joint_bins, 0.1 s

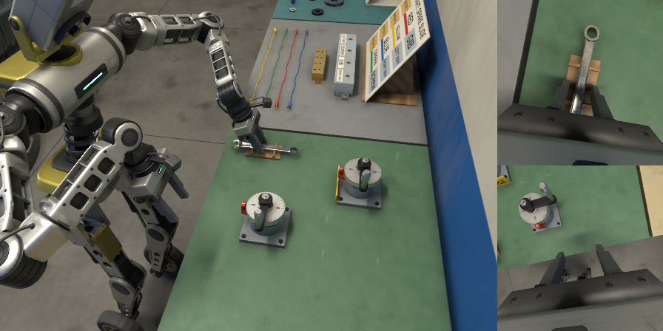R joints 69 49 -57 130 -112 101 62, 408 -169 1071, 38 6 -92, 15 -99 0, 58. L joints 56 61 -81 117 -139 70 73, 441 262 887, 43 7 -90, 16 -99 0, 39. Torso joints 472. Base. Camera 798 -647 1780, -29 64 -71, 93 37 -4

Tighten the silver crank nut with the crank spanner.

128 128 128 128 128 128 128 134 128 128 128 128 128 128 128 0 128 128 128 128
